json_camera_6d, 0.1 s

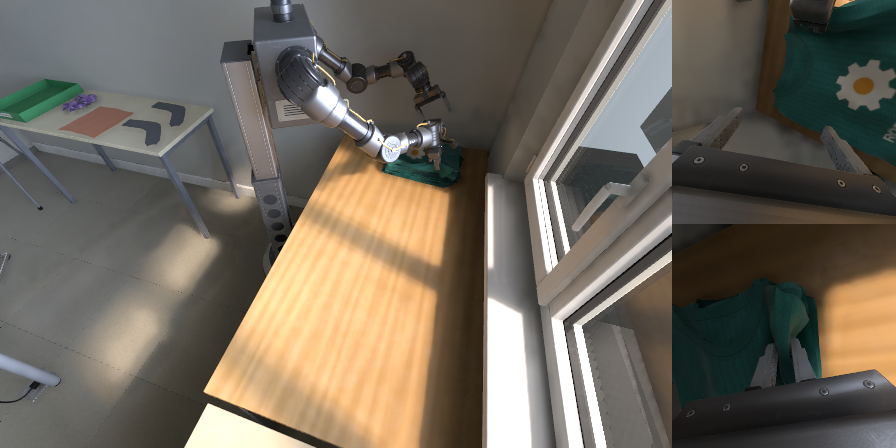R 468 -270 1393, 35 59 73, -31 80 -51, 20. L 464 -505 1401, 57 68 46, -74 19 64, 110. Base. Camera 963, -3 -66 -75
{"right": {"position": [0.468, -0.270, 1.393], "rotation": [0.883, 0.049, -0.467, -0.312, 0.804, -0.506], "gripper": 0.020}, "left": {"position": [0.464, -0.505, 1.401], "rotation": [-0.346, 0.707, -0.617, -0.744, 0.194, 0.639], "gripper": 0.110}, "base": [0.000, 0.000, 0.000]}

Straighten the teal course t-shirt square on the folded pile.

{"right": {"position": [0.468, -0.271, 1.393], "rotation": [0.883, 0.050, -0.466, -0.313, 0.804, -0.506], "gripper": 0.000}, "left": {"position": [0.464, -0.505, 1.401], "rotation": [-0.346, 0.707, -0.617, -0.744, 0.194, 0.639], "gripper": 0.110}, "base": [0.000, 0.000, 0.000]}
